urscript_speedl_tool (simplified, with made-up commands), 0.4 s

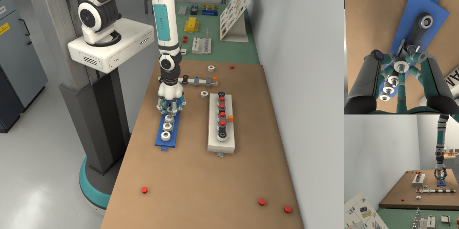R -9 732 805, 0 100 0, 79 0 -62, 38, tips 0 -27 146, 26 -6 146, 15 21 146, -16 22 146, -27 -9 146. Base. Camera 1620, 0 69 72, 100 0 0

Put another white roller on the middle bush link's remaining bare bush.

speedl(in_tool([0.037, -0.005, -0.102, 0.00, 0.01, -0.01]), a=5)
rq_move(180)
set_thumb([0.000, -0.007, 0.001])
set_index([0.008, -0.003, -0.001])
set_middle([0.008, 0.009, 0.000])
set_ring([-0.005, 0.007, 0.000])
set_little([-0.006, -0.002, 0.000])
set_base([0.000, 0.000, 0.000])
